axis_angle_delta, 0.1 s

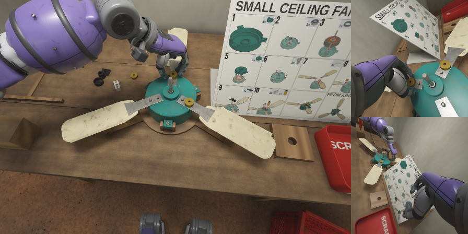R 364 -415 323, 0 0 -100, 74 67 0, 16, tips 17 25 106, 17 69 108, 6 44 74, -10 40 66. L 509 50 94, 0 1 -100, -58 82 1, 28, tips 15 -26 124, 25 -69 126, 7 -69 125, -10 -40 62. Base. Head 6 61. Camera 159 7 469, 48 5 -88, 10 -100 0

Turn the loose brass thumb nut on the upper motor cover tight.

right position: 0.0 0.0 0.0; gripper: 1.6; thumb: 0.0 0.0 0.0; index: 0.0 0.0 0.0; middle: 0.0 0.0 0.0; ring: 0.0 0.0 0.0
left position: 0.0 -0.1 0.1; rotation: -0.02 -0.02 1.00 21.4; gripper: 1.9; thumb: 0.0 -0.4 0.0; index: -0.1 0.6 0.0; middle: 0.0 0.5 0.0; ring: 0.0 0.0 0.4
base: 0.0 0.0 0.0
head: 0.1 -0.1
